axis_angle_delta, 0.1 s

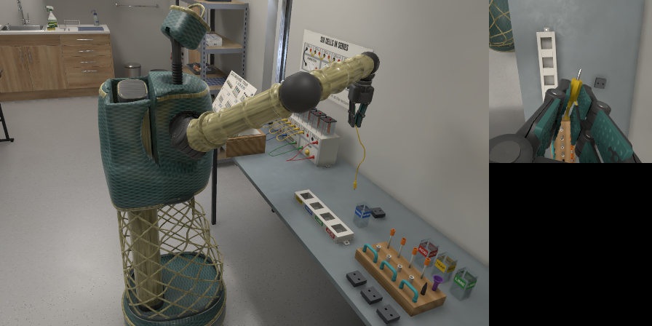R 712 -304 435, 1 3 -100, 98 -22 0, 12. Base. Camera -147 -1508 957, 28 84 -46, 96 -29 5

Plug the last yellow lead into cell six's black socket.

position: -1.7 5.9 0.0; rotation: 0.06 0.03 -1.00 8.5; gripper: 0.0
